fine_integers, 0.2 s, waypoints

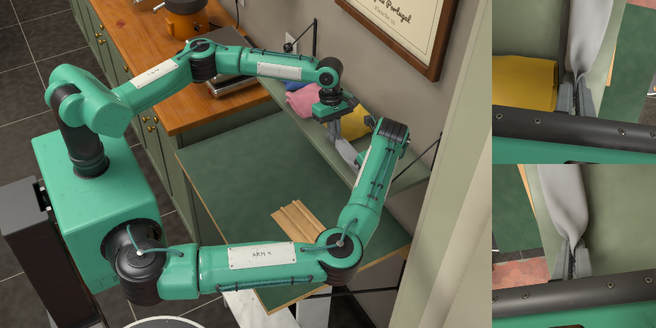R 743 -122 345, 0 26 -97, 100 0 0, 5. L 746 51 346, 0 -26 -97, -100 0 0, 5. Base. Camera 27 -932 1504, 27 63 -72, 89 -45 -5
74322,-12236,34451,-20776,-20822,-2699,513,74589,5124,34632,20791,-20828,2747,487,0,0,0

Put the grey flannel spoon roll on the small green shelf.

73872,-12318,33965,-20813,-20750,-2673,672,74108,5119,34169,20787,-20781,2693,691,0,-81,1
